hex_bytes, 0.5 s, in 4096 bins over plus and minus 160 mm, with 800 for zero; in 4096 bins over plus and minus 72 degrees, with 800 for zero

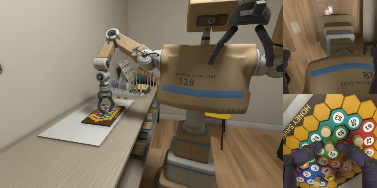R -231 402 831, 0 100 1, -86 1 -51, 24, tips 0 -21 146, 0 20 147. L 292 44 425, 0 100 0, -94 0 35, 126, tips 0 75 146, 0 -74 147. Base. Camera 455, 0 33 95, 100 0 0

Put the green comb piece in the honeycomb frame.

7FA7F43EE7FD8057FF9AC80075A8008008A67FF7FE7FC800800800800000800800800800800800800800800
